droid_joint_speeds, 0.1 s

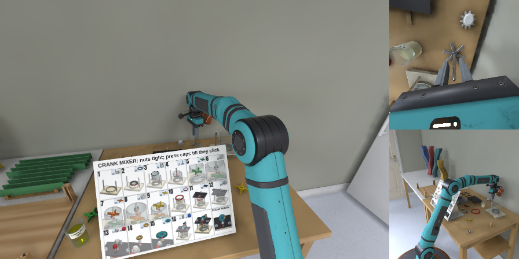R joints -22 26 75 0 80 78, 851 314 872, 0 -1 -100, 83 56 -1, 24. Base. Camera -66 252 1393, 88 6 -47, 7 -100 -1

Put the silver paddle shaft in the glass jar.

[0.00, 0.00, 0.00, 0.00, 0.00, 0.00, 1.00, 0.000, 0.000, 0.00]
